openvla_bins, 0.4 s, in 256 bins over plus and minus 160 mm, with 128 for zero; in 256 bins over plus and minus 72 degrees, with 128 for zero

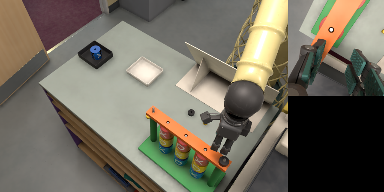R 243 139 799, 3 58 81, 43 -74 51, 46. Camera 1045, -3 -57 -82

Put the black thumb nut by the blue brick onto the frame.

121 89 203 127 97 85 105
